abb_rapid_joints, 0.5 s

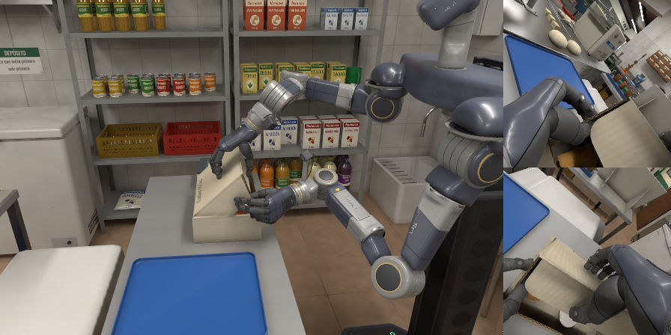R joints 30 96 -83 95 62 -80 67, 566 -70 1060, 1 0 -100, 100 0 1, 66, tips 15 5 124, 21 86 125, 4 86 125, -13 82 122, -27 83 109. L joints 5 28 -68 97 -55 -88 161, 554 23 1022, 93 -33 -13, -33 -94 4, 0, tips 14 -35 124, 23 -50 125, 8 -50 125, -10 -43 56, -22 -42 51. Torso joints 589. Base. Camera 617 873 1496, -10 -91 -41, -99 11 0
T_ROB_R: MoveAbsJ [30.1,95.9,-82.9,94.9,61.7,-80.1,66.8], vmax, fine, tool0;
T_ROB_R: g_MoveTo 66.0;
T_ROB_R: Set_thumb [15.3,5.4,124.5];
T_ROB_R: Set_index [21.0,86.2,125.4];
T_ROB_R: Set_middle [4.2,86.5,125.1];
T_ROB_R: Set_ring [-12.6,82.3,121.8];
T_ROB_R: Set_little [-27.5,82.7,109.3];
T_ROB_L: MoveAbsJ [5.3,28.2,-68.2,96.9,-55.4,-88.2,160.5], vmax, fine, tool0;
T_ROB_L: g_MoveTo 0.0;
T_ROB_L: Set_thumb [14.5,-35.4,124.3];
T_ROB_L: Set_index [23.3,-50.2,125.1];
T_ROB_L: Set_middle [8.1,-50.5,125.2];
T_ROB_L: Set_ring [-10.4,-42.5,56.1];
T_ROB_L: Set_little [-21.9,-41.9,50.7];
Set_torso [588.7];
Set_base [0.0,0.0,0.0];

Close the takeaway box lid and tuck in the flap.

T_ROB_R: MoveAbsJ [30.8,95.0,-83.7,96.9,59.5,-79.4,68.5], vmax, fine, tool0;
T_ROB_R: g_MoveTo 52.3;
T_ROB_R: Set_thumb [15.2,7.8,124.4];
T_ROB_R: Set_index [21.0,85.6,125.4];
T_ROB_R: Set_middle [4.1,85.9,125.1];
T_ROB_R: Set_ring [-12.6,82.3,120.8];
T_ROB_R: Set_little [-27.9,83.2,108.8];
T_ROB_L: MoveAbsJ [11.6,19.9,-73.2,102.2,-61.7,-86.3,159.2], vmax, fine, tool0;
T_ROB_L: g_MoveTo 19.4;
T_ROB_L: Set_thumb [14.7,-27.7,124.3];
T_ROB_L: Set_index [22.9,-61.3,125.1];
T_ROB_L: Set_middle [7.7,-63.3,125.2];
T_ROB_L: Set_ring [-10.4,-42.0,59.6];
T_ROB_L: Set_little [-21.9,-40.8,53.7];
Set_base [0.0,-0.1,0.0];
